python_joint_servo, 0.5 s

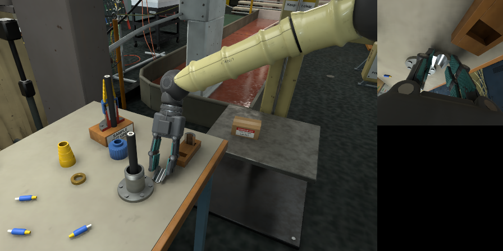R joints 101 46 49 79 139 66 70, 782 -323 31, -26 43 -87, -86 -51 1, 37. Torso joints 674. Camera 346 19 513, 60 -60 -53, -69 -72 4
arm.servo_j([1.756, 0.795, 0.853, 1.375, 2.423, 1.151, 1.225])
arm.gripper.move(0.037)
torso.move(0.674)

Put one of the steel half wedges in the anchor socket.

arm.servo_j([1.797, 0.804, 0.847, 1.400, 2.413, 1.171, 1.243])
arm.gripper.move(0.027)
